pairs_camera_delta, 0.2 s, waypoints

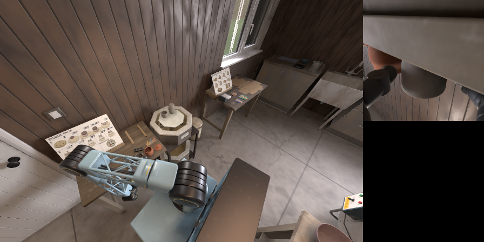R -367 324 1055, -1 -71 70, -100 0 -1, 81, tips 0 -53 176, 30 50 178, 0 51 178, -30 123 158. Base. Head -52 46. Camera 1031, 0 -69 -72

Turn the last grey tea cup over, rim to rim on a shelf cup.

position x=+0 y=+0 z=+0 grip=-20 thumb thumb_x=+0 thumb_y=+12 thumb_z=+0 index index_x=+0 index_y=-11 index_z=+0 middle middle_x=+0 middle_y=-12 middle_z=+0 ring ring_x=+0 ring_y=+2 ring_z=-2 | base forward=+0 left=+0 turn_left=+0.0
